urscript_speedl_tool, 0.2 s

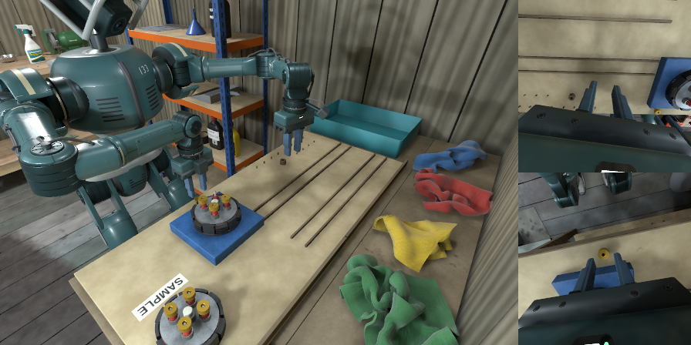R -187 506 663, 0 100 0, 64 0 77, 34. L 93 403 717, 0 100 -1, -79 -1 -62, 28. Base. Camera 567, -1 56 83, 100 1 0

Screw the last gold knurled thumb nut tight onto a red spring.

speedl(in_tool([0.003, 0.001, 0.012, 0.00, 0.00, 0.00]), a=5) # right
rq_move(176) # right
speedl(in_tool([0.000, 0.000, 0.000, 0.00, 0.00, 0.00]), a=5) # left
rq_move(190) # left
set_base([0.000, 0.000, 0.00])
